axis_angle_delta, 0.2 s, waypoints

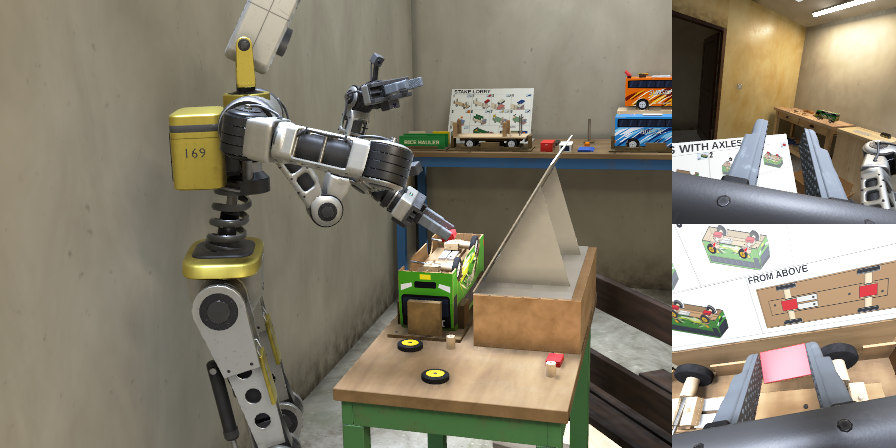R 461 -92 201, 80 -17 -57, -24 -97 -5, 41. L 410 96 505, 53 -82 22, -83 -55 -7, 31. Base. Camera 201 -2053 665, 1 98 -22, 100 -2 -4

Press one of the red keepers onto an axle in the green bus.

right position: 1.4 6.1 -0.4; rotation: 0.12 0.93 -0.35 5.7; gripper: 3.1
left position: 0.0 0.0 0.0
base: 0.0 0.0 0.0
